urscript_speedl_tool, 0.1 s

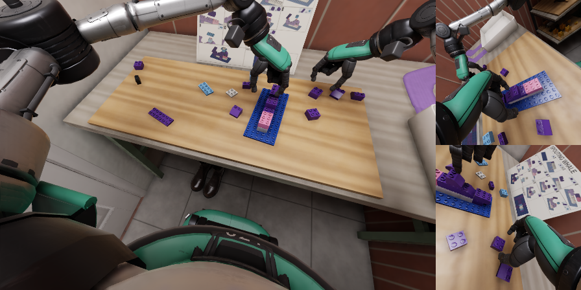R 331 352 423, 0 100 1, -70 0 72, 32, tips 15 14 124, 15 79 125, 6 43 74, -10 40 66, -22 39 59. L 125 312 349, -2 100 0, -96 -2 27, 32, tips 15 -14 124, 15 -79 125, 6 -43 72, -10 -41 64, -21 -39 57. Base. Camera 421, -4 87 49, 100 4 0

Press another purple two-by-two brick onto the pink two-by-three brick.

speedl(in_tool([0.000, 0.000, 0.000, 0.00, 0.00, 0.00]), a=5) # right
rq_move(172) # right
set_thumb([0.000, 0.000, 0.000]) # right
set_index([0.000, 0.000, 0.000]) # right
set_middle([0.000, 0.000, 0.000]) # right
set_ring([0.000, 0.000, 0.000]) # right
set_little([0.000, 0.000, 0.000]) # right
speedl(in_tool([-0.029, 0.154, 0.013, 0.05, -0.01, -0.70]), a=5) # left
rq_move(170) # left
set_thumb([0.000, 0.000, 0.000]) # left
set_index([0.000, 0.000, 0.000]) # left
set_middle([0.000, 0.000, 0.000]) # left
set_ring([0.000, 0.000, 0.000]) # left
set_little([-0.003, -0.003, 0.012]) # left
set_base([0.000, 0.000, 0.00])
